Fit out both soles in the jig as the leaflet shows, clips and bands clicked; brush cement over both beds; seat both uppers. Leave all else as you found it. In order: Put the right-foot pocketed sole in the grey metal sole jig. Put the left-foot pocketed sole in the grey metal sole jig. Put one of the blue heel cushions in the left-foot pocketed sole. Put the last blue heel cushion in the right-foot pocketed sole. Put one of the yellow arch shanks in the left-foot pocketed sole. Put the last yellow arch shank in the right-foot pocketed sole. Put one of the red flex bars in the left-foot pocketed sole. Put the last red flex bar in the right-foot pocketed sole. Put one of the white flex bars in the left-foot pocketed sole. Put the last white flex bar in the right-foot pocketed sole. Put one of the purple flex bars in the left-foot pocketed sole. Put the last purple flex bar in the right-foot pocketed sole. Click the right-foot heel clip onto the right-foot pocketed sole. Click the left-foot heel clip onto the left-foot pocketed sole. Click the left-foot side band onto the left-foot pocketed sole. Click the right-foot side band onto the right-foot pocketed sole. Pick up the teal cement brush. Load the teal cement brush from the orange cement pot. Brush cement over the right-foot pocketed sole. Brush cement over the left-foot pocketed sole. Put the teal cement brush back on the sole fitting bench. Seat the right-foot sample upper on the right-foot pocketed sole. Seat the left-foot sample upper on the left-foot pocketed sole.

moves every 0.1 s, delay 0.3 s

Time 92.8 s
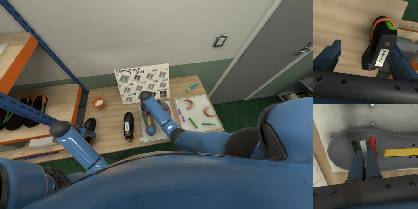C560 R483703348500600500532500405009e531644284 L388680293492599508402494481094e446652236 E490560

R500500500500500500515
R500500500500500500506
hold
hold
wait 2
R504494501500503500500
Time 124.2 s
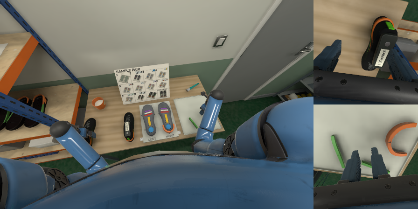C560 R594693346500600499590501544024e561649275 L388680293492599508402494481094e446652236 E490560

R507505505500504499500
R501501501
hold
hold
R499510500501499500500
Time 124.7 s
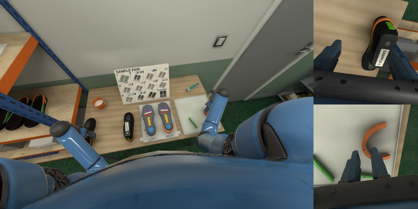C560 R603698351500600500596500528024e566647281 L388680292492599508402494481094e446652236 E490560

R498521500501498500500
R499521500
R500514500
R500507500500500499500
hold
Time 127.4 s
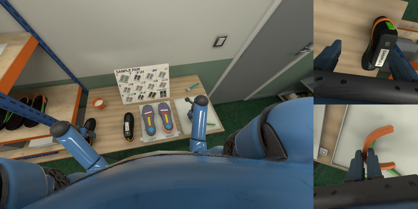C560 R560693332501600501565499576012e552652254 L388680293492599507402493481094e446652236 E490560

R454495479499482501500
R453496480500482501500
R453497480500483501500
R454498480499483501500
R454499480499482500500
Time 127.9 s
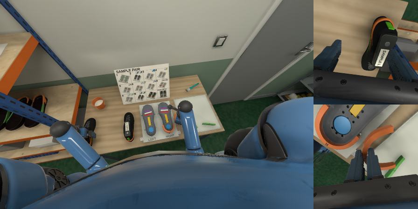C560 R535690321501600501536499593012e555651246 L388680293492599507402494481094e446652236 E490560

R453500480499482500500
R453502479499482501500
R454504480499483501500
R456506481500483501500
R463508484500486501500
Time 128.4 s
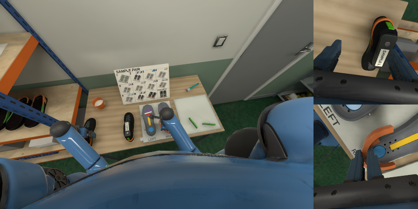C560 R510690310501600501503499600012e558651249 L388680293492599507402494481094e446652236 E490560

R472510488499490501500
R485507493499494501500
hold
R500500500500500500500
R500500500
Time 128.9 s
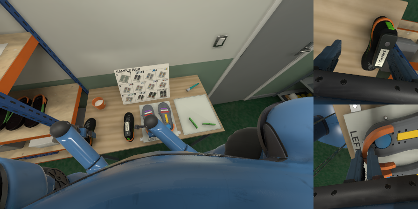C560 R493694302500600500480500598011e555652254 L389680293492599508402494481094e446652236 E490560

hold
hold
R500504500
R500508500500499500500
R501509500
R501508499
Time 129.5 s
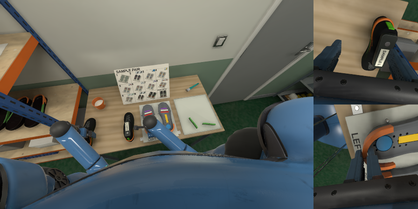C560 R492694302500600500480500598011e554652254 L389680293492599508402494481094e446652236 E490560

R500508500
R500507500
R500505500
hold
R500501500
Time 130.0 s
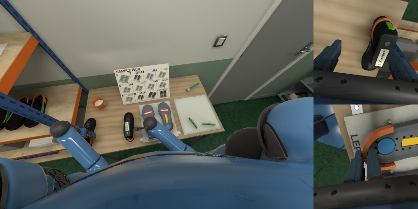C560 R492699302500600500479500598011e555652254 L388680293492599508402494481094e446652236 E490560

R500499500
hold
hold
hold
hold
hold
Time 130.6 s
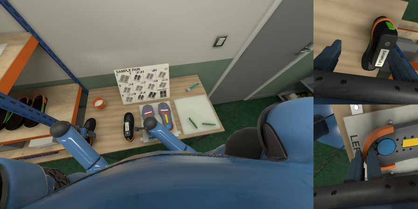C560 R493699302500600500479500598012e555652254 L389680292492599507402494481094e446652236 E490560

R500500500501500500515
R500500500501500500507
hold
R500499500500500500500
hold
hold
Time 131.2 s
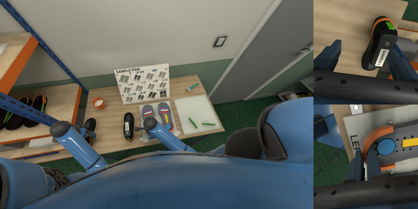C560 R493699302500600500479500598018e555652254 L388680293492599508402494481094e446652236 E490560

R504494501500497500503
R513483504500491500500
R525479508500483500500
R537485511500475500500
R545492513500471500500
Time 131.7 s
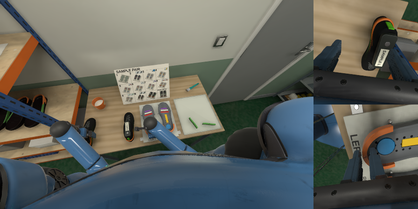C560 R494697303500600500476500597019e556652253 L389680293492599508402494481094e446652236 E490560

R547495514500469499500
R546497515500469499500
R546499515500469499500
R546500515501469499500
R546501514501469499500
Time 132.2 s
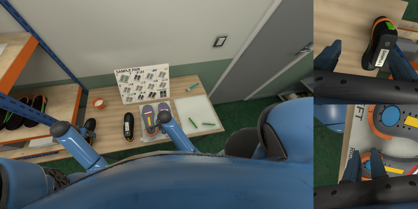C560 R516691310500600500432500573022e559651245 L388680293492599508402494481094e446652237 E490560

R547502515500469499500
R547503515500469499500
R547504515500469499500
R547505515501469499500
R547507515501469499500
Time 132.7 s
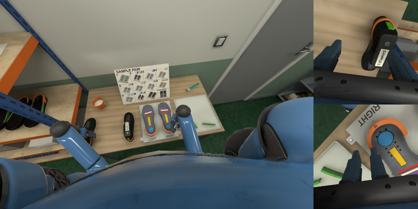C560 R541691318499600500403499522022e554650242 L389680293492599508402494481094e446652237 E490560

R546509515500469498500
R542512513500472498500
R534515511500478499500
R522513507500485499500
R510506503
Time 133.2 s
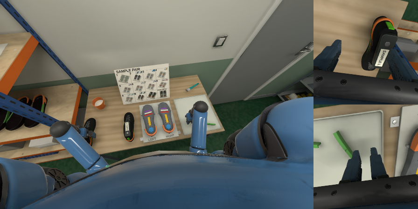C560 R566695326499600500406500465022e551651250 L389680293492599508402494481094e446652236 E490560

hold
hold
hold
R499511502500499500500
R498521504
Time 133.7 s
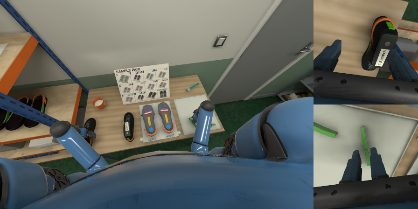C560 R574699328500600500414500448022e551652252 L388680293492599508402494481094e446652236 E490560

R499520503
R500514501
R500507499
hold
hold
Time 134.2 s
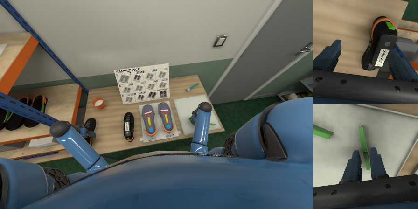C560 R574706329500600500415500448022e551652253 L388680292492599507402494481094e446652236 E490560

R500500500500500500478
hold
hold
hold
hold
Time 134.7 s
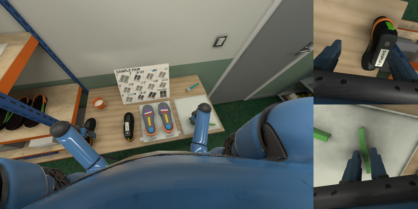C560 R574708329500600500415500448021e551652252 L389680293492599508402494481094e446652237 E490560

hold
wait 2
R492488501
R481477501500501500500
R468478501500502500500
R457483502500502500500
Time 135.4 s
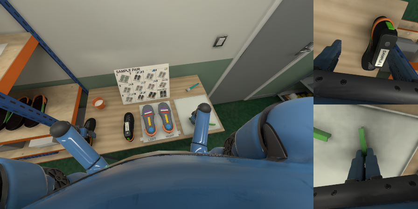C560 R573707329500600500415500448008e551652252 L388680293492599508402494481094e446652236 E490560

R451486502500503501500
R450487502500503501500
R451487502500503501500
R451487502500503501500
R450490502500503501500
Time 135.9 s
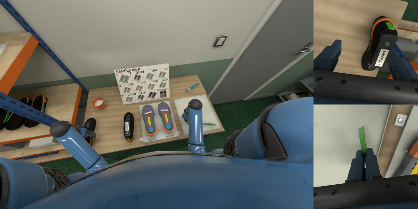C560 R552697330501600500413501451008e553652252 L389680293492599508402494481094e446652237 E490560

R449494503499503501500
R449498503499503501500
R449501503500503501500
R448502502500503501500
R448501503500503501500
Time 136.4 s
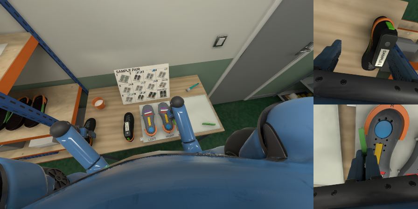C560 R525691331501600500410501456008e551652260 L388680293492599508402493481094e446652237 E490560

R449501503500503501500
R449503503500503501500
R449505503500503501500
R450507503500503501500
R459510502
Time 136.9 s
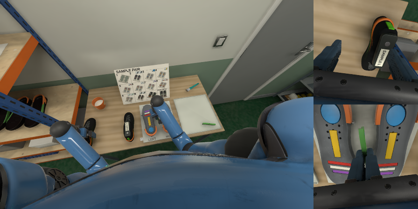C560 R496692332501600500408501462008e541650270 L388680293492599507402493481094e446652236 E490560

R470511501500502500500
R484507501
hold
hold
hold
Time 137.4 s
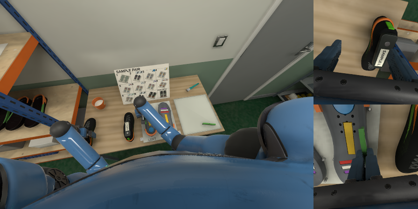C560 R475697333501600500406501466008e531646277 L389680292492599507402494481094e446652236 E490560

hold
hold
R500504500500500501500
R500507500501500501500
R500508500
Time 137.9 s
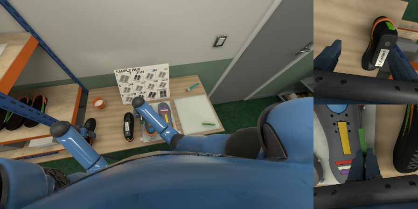C560 R474697333500600500406501466008e531646277 L388680293492599508402494481094e446652236 E490560

R500507500
R500507500
R500507500
R500504500
hold
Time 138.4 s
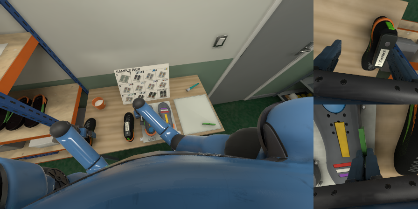C560 R474701334500600501406500466008e531647277 L388680293492599508402494481094e446652236 E490560

hold
R500500500
R500499500
hold
hold
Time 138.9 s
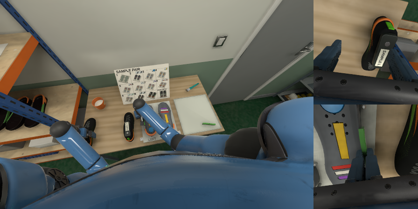C560 R474702334500600501406500466008e531647277 L388680293492599508402494481094e446652236 E490560

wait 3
R501499500
hold
hold
R500499499500500500514
R500499499500500500510
hold
hold
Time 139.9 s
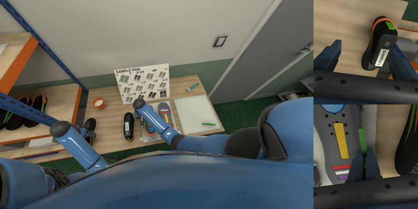C560 R474702334499600501406500466008e532647276 L389680292492599508402494481094e446652236 E490560

hold
hold
R502498500500499500504
R510488500500497500500
R520479499500495500500
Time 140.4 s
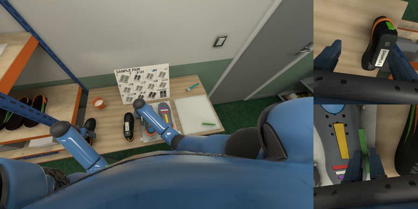C560 R474702333499600501406500466018e531647277 L389680293492599508402494481094e446652236 E490560

R535481497500491500500
R548488496500488500500
R554493496499487499500
R554495496499487499500
R554496497500487499500
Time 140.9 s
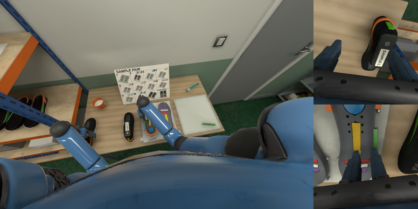C560 R486694333499600501410499456022e540649271 L389680292492599508402494481094e446652236 E490560

R554498497500486499500
R554498496500486499500
R555499496500487499500
R555500497500487499500
R555500497500486499500
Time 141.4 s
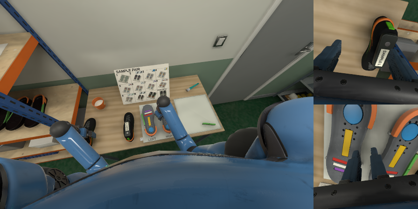C560 R516692331499600500424499434022e551652259 L388680293492599508402494481094e446652236 E490560

R555500496500486499500
R554501497500487499500
R554502497500487499500
R555502497500486498500
R555503497500486498500
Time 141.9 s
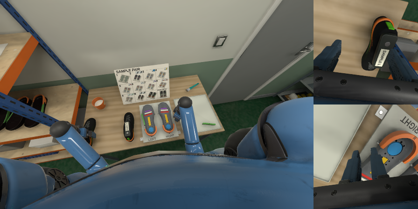C560 R546691329499600500444499417022e552652252 L388680293492599508402494481094e446652236 E490560

R555503497500487499500
R555504497500487499500
R555505497501486499500
R554507497500486499500
R553508497500487498500
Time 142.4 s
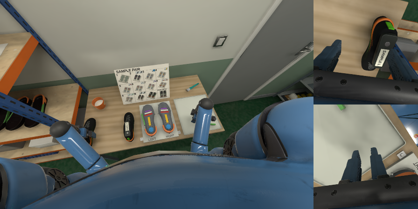C560 R576693328499600500466499406022e552652255 L389680293492599508402494481094e446652236 E490560

R545511497500489498500
R533512498500492499500
R519508499500496499500
hold
hold
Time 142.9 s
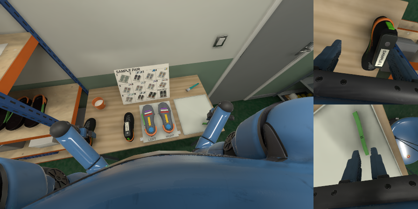C560 R602697326500600500489500401022e557651262 L388680293492599508402494481094e446652236 E490560

hold
hold
hold
R500501501
hold
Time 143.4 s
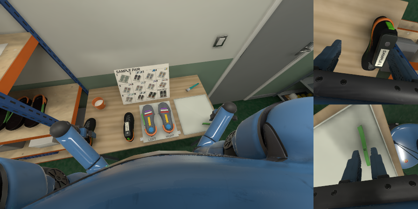C560 R605699326500600500491500400022e558651263 L389680293492599508402494481094e446652236 E490560

hold
hold
R499510501
R499520501
R499520500500501501500
R499514500
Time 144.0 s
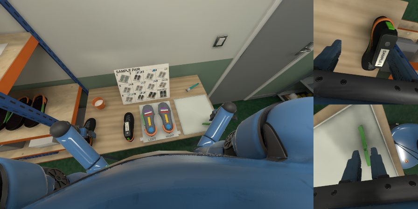C560 R605700326500600500491500400022e557651263 L389680293492599508402494481094e446652236 E490560

R500507500
R500502500
hold
R500499500500500500478
hold
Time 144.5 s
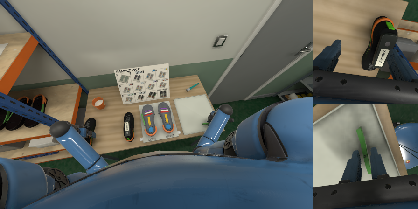C560 R605708327499600500490500400022e557651262 L388680293492599508402494481094e446652236 E490560

hold
R500500500
hold
hold
hold
hold
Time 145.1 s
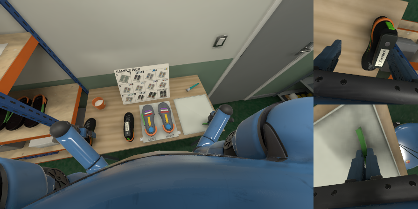C560 R605707327499600500490500400008e557651262 L388680293492599508402494481094e446652236 E490560

R494488502500495500500
R485477504500490500500
R473478506500482500500
R462483508500475500500
R458487509500473500500
R458490510500473500500
R458492510500472501500
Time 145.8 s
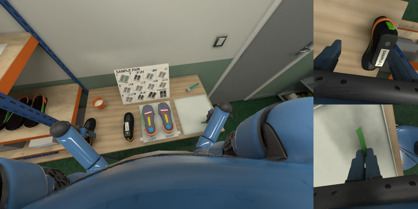C560 R596699329500600500511500401008e555651260 L388680293492599507402493481094e446652236 E490560

R458493510500472501500
R458494510500472501500
R457496511500472501500
R457497511500472501500
R457497510500472501500
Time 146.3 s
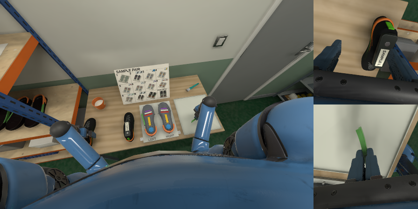C560 R572694334501600500560500420008e553652258 L388680293492599507402493481094e446652236 E490560

R458499510500472501500
R458500510500472500500
R458502511500472500500
R459505510500473501500
R466508508500477501500
